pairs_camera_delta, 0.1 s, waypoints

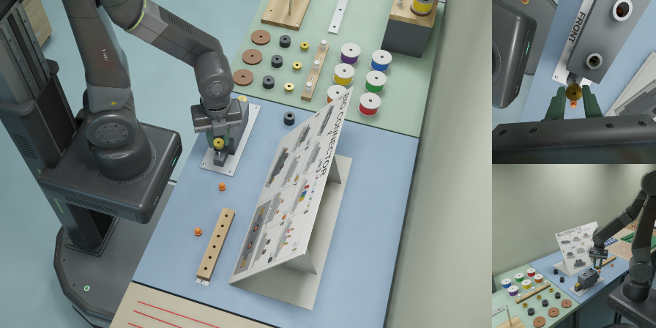R -67 -56 1353, 0 56 83, 98 -17 12, 25. Base. Camera 1188, 0 -56 -83

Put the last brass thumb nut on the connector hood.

position x=+0 y=+4 z=+7 rotation rx=+0.2 ry=+0.2 rz=+0.8 grip=-24
